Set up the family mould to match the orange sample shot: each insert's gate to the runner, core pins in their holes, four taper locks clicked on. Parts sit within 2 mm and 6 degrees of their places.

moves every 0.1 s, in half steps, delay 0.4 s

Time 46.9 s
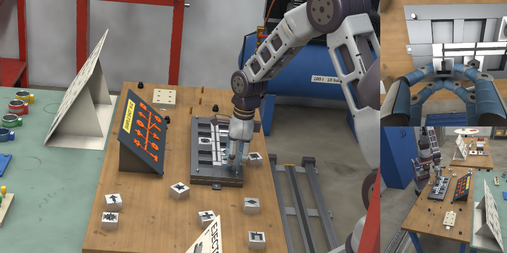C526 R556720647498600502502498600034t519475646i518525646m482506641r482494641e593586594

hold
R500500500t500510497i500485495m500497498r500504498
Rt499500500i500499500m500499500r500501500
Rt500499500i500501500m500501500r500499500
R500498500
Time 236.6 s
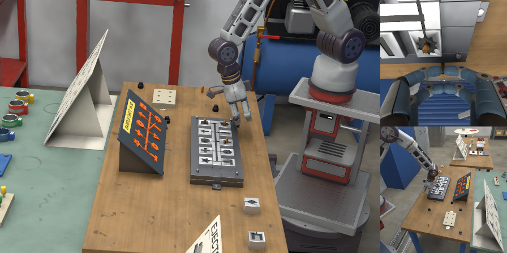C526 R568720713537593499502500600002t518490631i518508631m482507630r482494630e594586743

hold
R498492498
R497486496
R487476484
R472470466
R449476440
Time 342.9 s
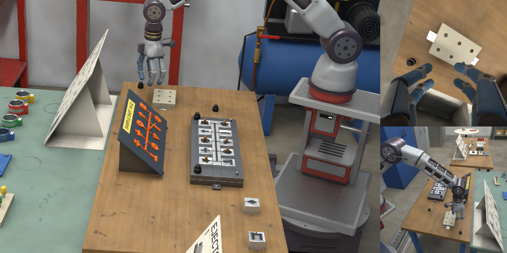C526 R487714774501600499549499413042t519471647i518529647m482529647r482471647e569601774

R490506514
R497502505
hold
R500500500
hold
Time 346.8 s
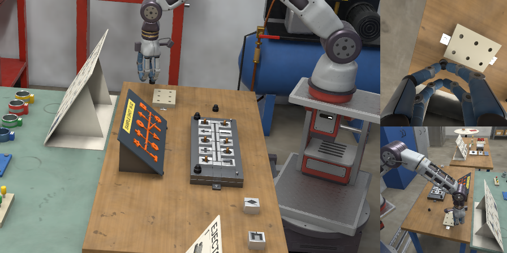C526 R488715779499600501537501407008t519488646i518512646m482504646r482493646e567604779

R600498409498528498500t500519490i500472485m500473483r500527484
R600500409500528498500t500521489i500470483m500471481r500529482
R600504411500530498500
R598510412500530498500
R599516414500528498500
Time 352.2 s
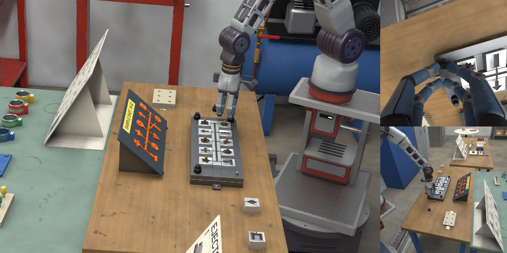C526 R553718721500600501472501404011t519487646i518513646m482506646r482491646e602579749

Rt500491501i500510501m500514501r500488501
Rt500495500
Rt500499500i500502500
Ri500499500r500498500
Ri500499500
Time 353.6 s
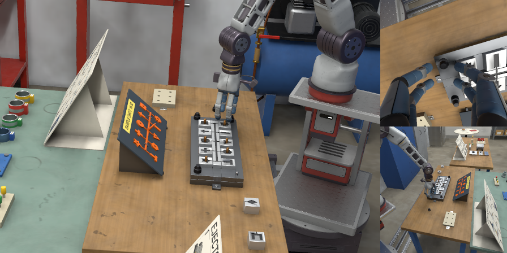C526 R553718721500600501472501404042t519471647i518529647m482528647r482471647e602579749

R477498577500466500500
R471508599500454500500
R468518605500450500500
R472528596500456500500
R480532572500466500500
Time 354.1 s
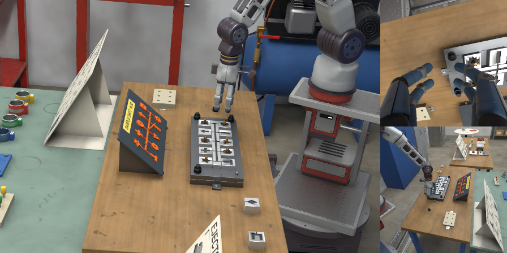C526 R550712729500600501484501401042t519471647i518529647m482528647r482471647e605576753

R488524545502478500500
R494514521502488500500
hold
hold
hold
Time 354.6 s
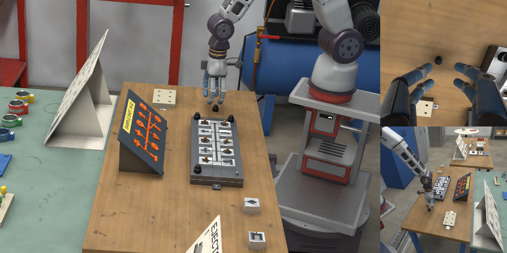C526 R544718752500600499521499402042t519471647i518529647m482528647r482471647e598578764

hold
hold
R500512498t499504500i500497500m500496500r500503500
R500524498t499506500i500495500m500494500r500505500
R500530498t500506500i500494500m500494500r500505500
R500528500t500506500i500495500m500494500r500505500
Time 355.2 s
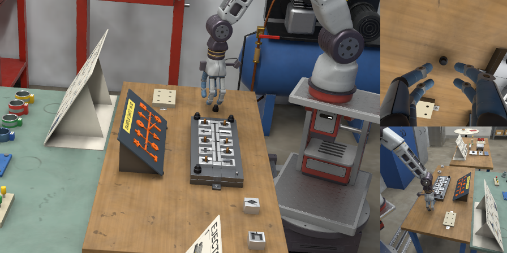C526 R543719753500600500524500403042t519471647i518529647m482528647r482471647e596579765

R500522500t500506500i500494500m500494500r500505500
R500514500t500506500i500494500m500494500r500505500
R500506500t500506500i500494500m500494500r500505500
Rt500506500i500494500m500494500r500505500
Rt500501500i500494500m500494500r500505500
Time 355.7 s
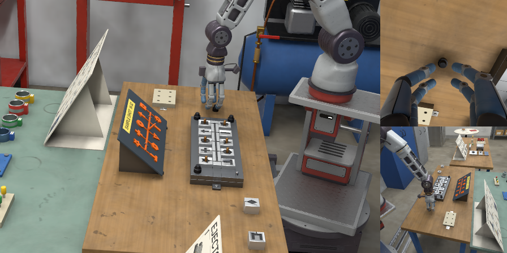C526 R543725753500600500524500403029t518478647i518523647m482522647r482476647e592582764

Ri500494500m500494500r500506500
Ri500499499m500494499r500506499
Rm500493499r500506499
Rr500505500
Rr500504500
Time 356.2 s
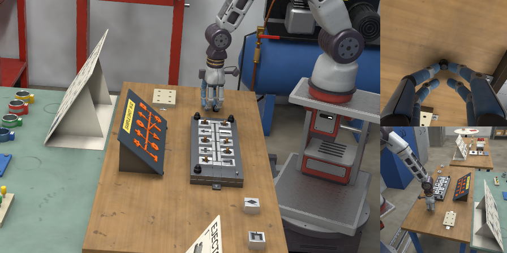C526 R543727753500600500524500403013t518486647i518516647m482513647r482484647e591583763

Rm500498500r500504500
Rt500502499i500499499r500501499
Rt500507497i500492497m500491496r500508496
hold
Rt500506498i500492498r500508497
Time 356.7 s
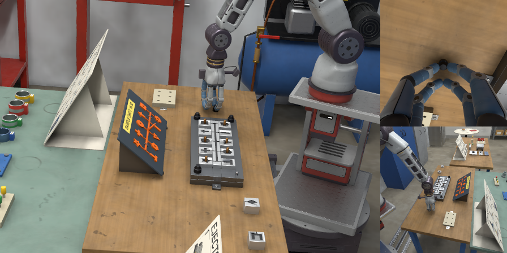C526 R543727753500600500524500403014t518485647i518515646m482506647r482492647e591583763

Rt500506498i500491497m500491495r500509496
Rt500507497i500490496m500489494r500511495
Rt500508497i500488496m500488494r500512495
Rt500509497i500487495m500487494r500513494
Rt500510496i500486494m500486493r500514493
Rt500511496i500485494m500485492r500516493
Rt500512495i500483493m500483491r500517492
Ri500482492m500482490r500518491
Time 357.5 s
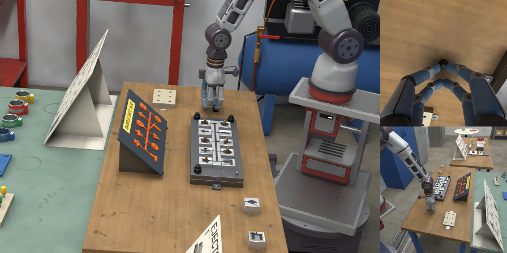C526 R543727753500600500524500403010t518487646i518513646m482504646r482493646e591583763

Rt500513494i500481491m500480489r500519490
R499494494t500514493i500480490r500520489
R502486486t500515493i500479490m500478488r500522489
R502466463t500516493i500477489m500477487r500523488
R503448438t500514494i500479490m500479488r500521489
R506436408t500509496i500486494m500486493r500514493
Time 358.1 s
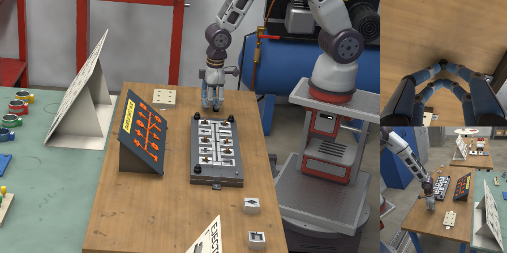C526 R543727753500600500524500403008t518488646i518512646m482504646r482493646e591583763

R508432383
R510438370t500510496i500485494m500484492r500515493
R510446368t500513495i500482492m500481490r500518491
R509466366498500500500t500515493i500479489m500478487r500521488
R509484366t500517492i500476488m500475485r500524486
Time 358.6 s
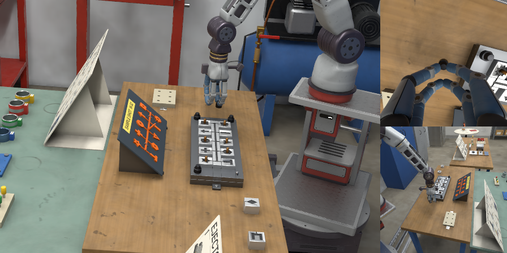C526 R544715737500600500524500403008t518488646i518513646m482504646r482493646e598578759

R509496366t500519490i500473485m500473483r500527484
R507498367t500521489i500470483m500470480r500529481
R510502368
R510504368t500518491i500473485m500473483r500527484
R509510366t500516493i500475488m500476486r500524487
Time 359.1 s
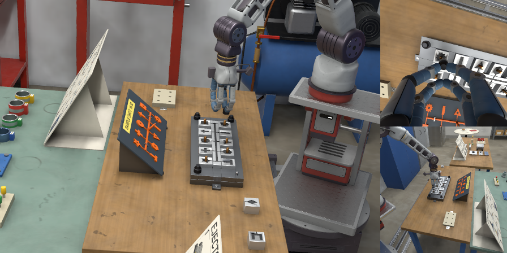C526 R547705701499600501524501403008t518488646i518512646m482504646r482494646e605579745

R507518367t500518491i500473485m500473483r500526484
R508528371t500520490i500470483m500470481r500529482
R509532375498500502500
R508532393
R506528416
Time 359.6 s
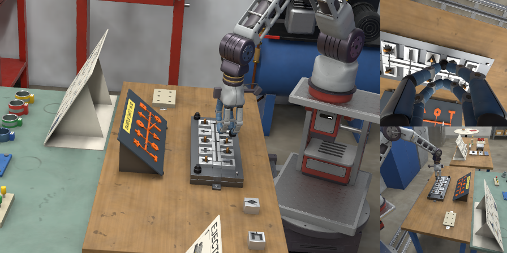C526 R549706665500600501524501403008t518489646i518512646m482504646r482494646e603589725

R503518447
R501510473t500515493i500476488m500477486r500523487
R499502492t500508497i500486494m500486493r500514494
R500502498r500513494
Rm500486493
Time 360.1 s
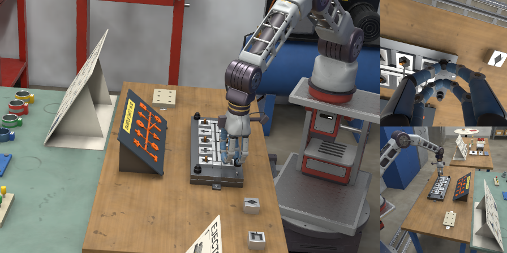C526 R551714637499600501524501403007t518489646i518512646m482503646r482494646e601607707

Rt500509496r500514493
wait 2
R500504500
R500508498
R500512498
R500512500
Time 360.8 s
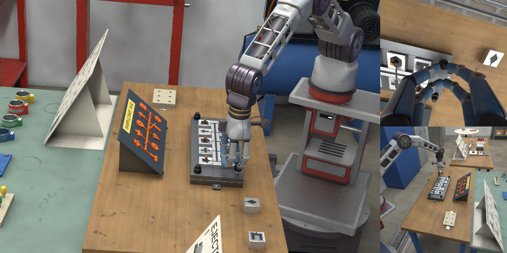C526 R551715635499600500524500403008t518488647i518512646m482504646r482493646e601610705

R500514500
R498514500
R498512500
R500508500
R500512500t500511495i500483493m500483491r500517492
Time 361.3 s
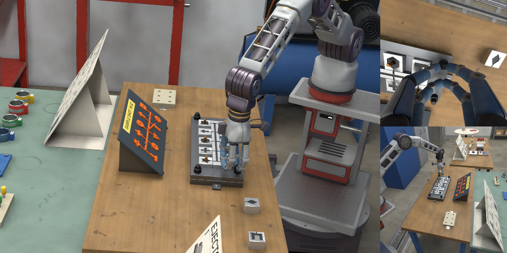C526 R551717635499600500524500403008t518488647i518512646m482504646r482493646e601611704

Rt500514493i500480491m500480488r500520489
R500506502t500516492i500477489m500477486r500523487
R502498502t500518491i500475487m500474484r500526485
R502494500t500520490i500472484m500472481r500528482
R500490500i500470483m500471480r500530481
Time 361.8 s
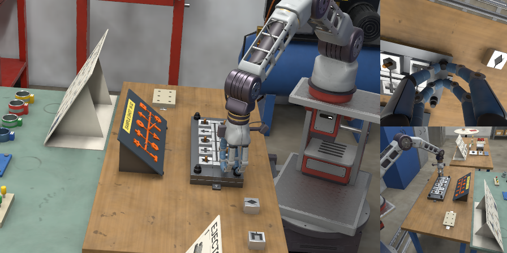C526 R551719635499600500524500403008t518488646i518512645m482504646r482493646e600612703

Rt500520490
hold
hold
R500500500
hold
hold
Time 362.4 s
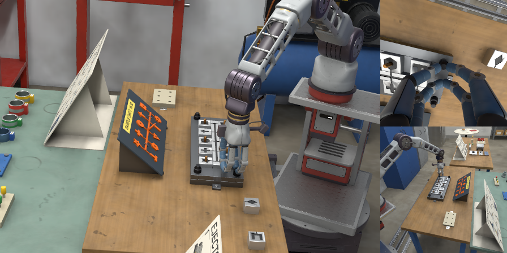C526 R551719635498600500524500403007t518489646i518512646m482503646r482494646e600612704

hold
Rt500512495i500481491m500481490r500519491
Rt500502499i500496499m500496499r500504499
Rt500499500i500501500m500501500r500499500
Rm500501500r500499500
Rt500500499i500500499m500501499r500499499
Rt500499499i500500499m500501499r500499499
Rt500496500i500504500m500503500r500497500
Rt500491500i500509500m500511500r500490500
Rt500489501i500511501m500516501r500487501
Rt500489500i500512500m500518500r500486500
Rt500490500i500510500m500515500r500487500
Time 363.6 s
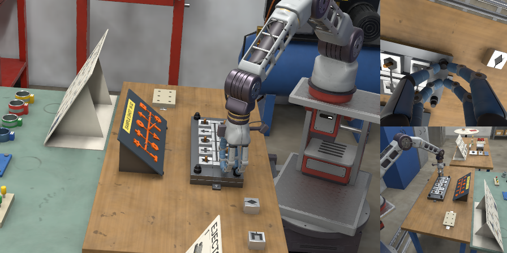C526 R551719635499600500524500403012t518486646i518514646m482506646r482491646e600612704

Ri500506500
Rt500494501i500502500
hold
Rt501498501
hold
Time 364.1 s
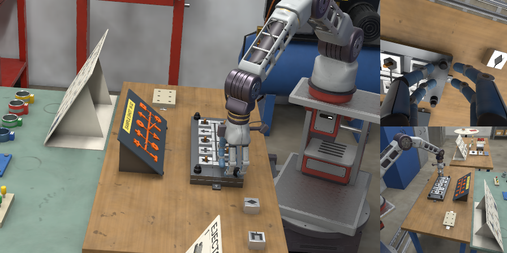C526 R551719635499600500524500403039t518473646i518528646m482525646r482475646e600612704

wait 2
R500496500
R502486502
R505468507t500501499
R516446522t499503499
R530430544
R549420573t500502500
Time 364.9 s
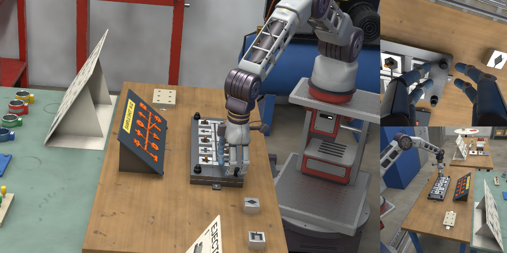C526 R551718635499600500524501403047t519467647i518530646m482530646r482470646e600612704

R566416596
R576414611
R576424611502502498500
R565442594
R549462569
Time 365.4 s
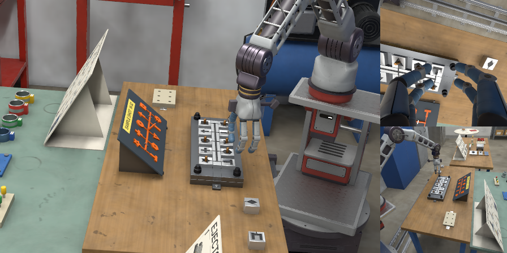C526 R559701647498600499524500403044t518470646i518530646m482530646r482470646e607597713

R527482540502500498500
R513494518
R505500505502500498500
hold
hold
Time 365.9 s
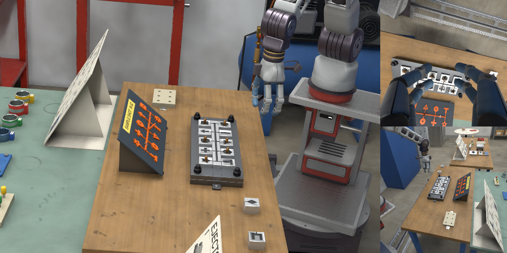C526 R576685671499600499523500403044t519470646i518530646m482530646r482470646e623574736

hold
hold
hold
hold
hold
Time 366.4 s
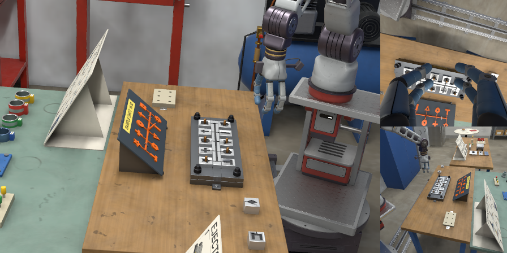C526 R577685672500600500523500403044t519470646i518530646m482530646r482470646e624573738

hold
hold
hold
hold
hold
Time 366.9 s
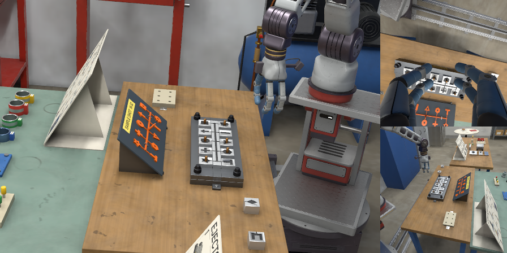C526 R577685672500600500523500403044t519470646i518530646m482530646r482470646e624573738

done
